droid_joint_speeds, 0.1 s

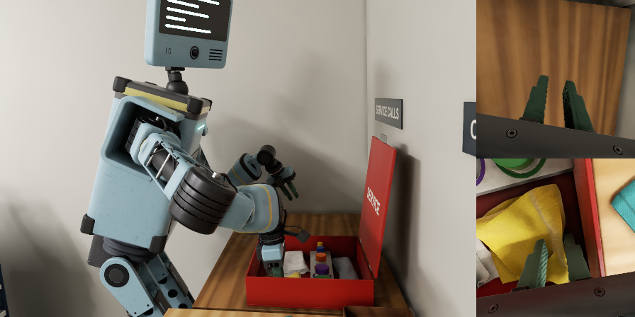R joints 81 63 -97 127 53 -71 81, 353 -272 803, 12 0 -99, -17 -99 -2, 22. L joints 27 26 -7 124 18 -98 86, 466 319 877, 49 7 -87, 81 -40 43, 20. Torso joints 461. Base. Camera 285 -1179 1285, -2 99 -16, 100 1 -6

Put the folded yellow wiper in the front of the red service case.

[0.39, 0.09, -0.24, 0.13, 0.18, 0.00, 0.03, 0.80, 0.02, 0.00, 0.01, 0.01, 0.01, -0.02, 0.00, 0.82, -0.005, 0.000, 0.000, 0.00]
